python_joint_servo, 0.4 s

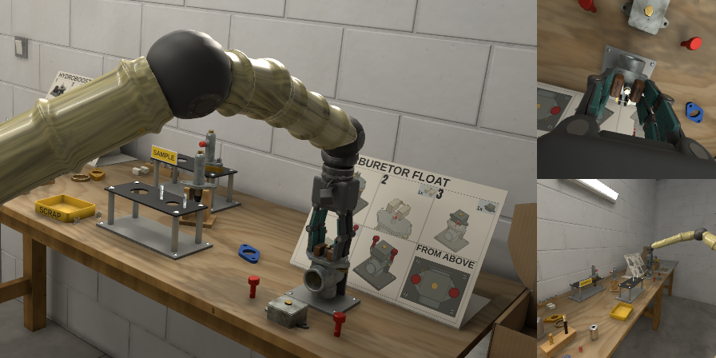R joints 125 20 35 71 -42 -70 6, 922 -211 124, 1 0 -100, -33 95 0, 48. Torso joints 563. Base. Camera 111 -1135 595, 55 79 -27, 83 -55 9
arm.servo_j([2.190, 0.351, 0.609, 1.231, -0.734, -1.215, 0.097])
arm.gripper.move(0.048)
torso.move(0.563)
base.move(0.000, 0.000, 0.000)

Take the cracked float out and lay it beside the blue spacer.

arm.servo_j([2.196, 0.351, 0.608, 1.230, -0.731, -1.220, 0.095])
arm.gripper.move(0.045)
